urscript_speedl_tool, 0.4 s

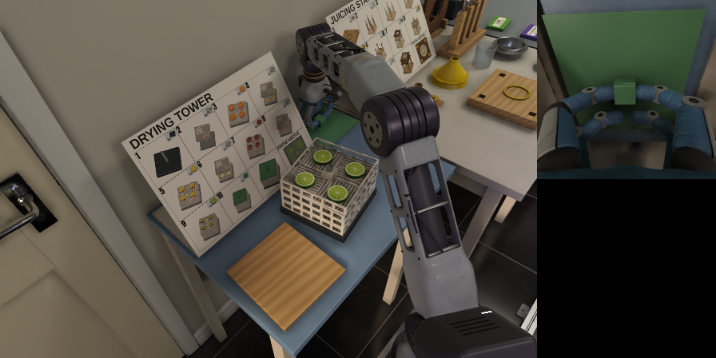R 68 728 900, 0 100 0, -69 0 -73, 21, tips 18 -20 129, 18 17 129, -18 12 126, -18 -12 126. Camera 1538, -7 73 68, 100 9 0

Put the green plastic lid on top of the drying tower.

speedl(in_tool([0.041, 0.002, -0.095, 0.00, 0.00, -0.02]), a=5)
rq_move(244)
set_thumb([0.000, 0.014, -0.002])
set_index([0.000, -0.015, -0.001])
set_middle([0.000, -0.013, -0.001])
set_ring([0.000, 0.013, -0.001])
